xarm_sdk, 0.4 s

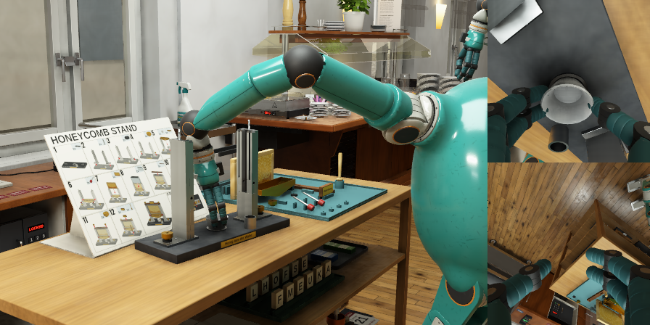R 428 -320 366, 26 15 -95, -90 40 -18, 38, tips 0 -28 145, 12 27 147, -12 27 147. L 199 662 51, -4 -21 -98, 98 -22 0, 43, tips 0 30 145, 12 -30 146, -12 -30 146. Base. Camera -1176 1235 480, 89 -42 -19, -43 -90 0
right.set_servo_cartesian([428.1, -320.3, 366.3, -169.1, 14.0, -111.5])
right.set_gripper_position(259)
right.move_thumb(0.0, -28.2, 145.3)
right.move_index(11.5, 27.0, 146.7)
right.move_middle(-11.5, 27.4, 146.8)
left.set_servo_cartesian([198.6, 661.7, 51.5, 179.7, 12.3, 77.2])
left.set_gripper_position(291)
left.move_thumb(0.0, 30.3, 144.9)
left.move_index(11.5, -29.9, 146.2)
left.move_middle(-11.5, -30.1, 146.1)
base.move(0.0, 0.0, 0.0)

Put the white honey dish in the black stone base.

right.set_servo_cartesian([428.0, -320.0, 366.1, -169.1, 14.0, -111.5])
right.move_thumb(0.0, -27.9, 145.2)
right.move_index(11.5, 26.6, 146.6)
right.move_middle(-11.5, 27.7, 146.8)
left.set_servo_cartesian([198.6, 661.7, 50.7, 179.7, 12.3, 77.2])
left.set_gripper_position(282)
left.move_thumb(0.0, 30.9, 144.9)
left.move_index(11.5, -30.9, 146.7)
left.move_middle(-11.5, -31.1, 146.6)
